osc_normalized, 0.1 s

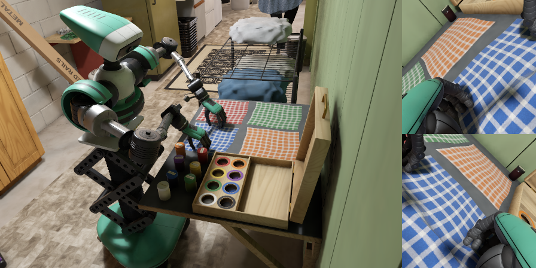R 381 46 15, 2 3 -100, 98 19 2, 38, tips 15 20 124, 21 72 125, 4 74 125, -13 70 122, -28 73 109. L 401 242 15, 3 -2 -100, -95 31 -4, 45, tips 15 -20 124, 21 -79 126, 4 -80 126, -13 -79 122, -28 -82 109. Base. Camera 777 -1035 837, -28 79 -55, 96 28 -8

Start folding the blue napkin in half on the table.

[0.000, 0.000, 0.000, 0.000, 0.000, 0.000, 0.16, -0.003, -0.018, 0.001, 0.000, 0.016, -0.001, 0.000, 0.010, -0.001, 0.000, 0.022, 0.000, 0.000, 0.023, 0.000, 0.000, 0.000, 0.000, 0.000, 0.000, 0.000, -0.16, 0.003, 0.009, 0.004, 0.000, 0.000, 0.000, 0.000, 0.000, 0.000, 0.000, 0.000, 0.000, 0.000, 0.000, 0.000, 0.000, 0.000, 0.000]
